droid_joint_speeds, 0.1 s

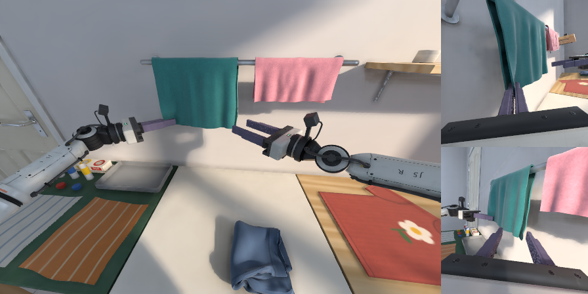R joints 95 47 -103 103 -55 -12 -33, 624 -21 1115, 64 76 0, 76 -64 0, 65. L joints 56 53 -43 72 -37 43 -74, 683 255 1100, 64 -77 0, -77 -64 0, 4. Torso joints 324. Base. Head 6 32. Camera 159 9 1316, 85 9 -52, 10 -99 0

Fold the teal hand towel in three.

[0.00, 0.00, 0.00, 0.00, 0.00, 0.00, 0.00, 0.49, -0.13, 0.17, 0.07, 0.19, 0.07, -0.02, 0.01, 0.95, 0.000, 0.000, 0.000, 0.00, 0.00, 0.00]
